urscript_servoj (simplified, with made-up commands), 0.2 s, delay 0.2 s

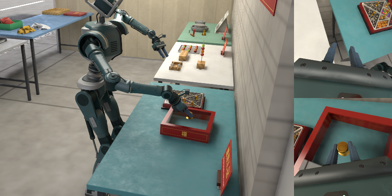R joints 55 44 -58 62 -98 41 -22, 673 -315 94, 62 33 -71, 46 -89 -1, 28. L joints 51 111 -75 118 -55 25 -44, 385 436 202, 63 -33 -70, -46 -89 0, 36. Torso joints 456. Base. Camera 785 -1944 903, -20 89 -41, 97 23 3
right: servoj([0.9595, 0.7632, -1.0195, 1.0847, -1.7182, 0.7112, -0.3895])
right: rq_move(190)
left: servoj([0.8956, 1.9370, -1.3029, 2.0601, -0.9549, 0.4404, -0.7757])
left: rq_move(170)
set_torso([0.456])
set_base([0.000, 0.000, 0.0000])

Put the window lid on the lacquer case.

right: servoj([1.0529, 0.8248, -1.0334, 1.2801, -1.8152, 0.8179, -0.1744])
right: rq_move(255)
left: servoj([0.8978, 1.9377, -1.3061, 2.0596, -0.9518, 0.4403, -0.7800])
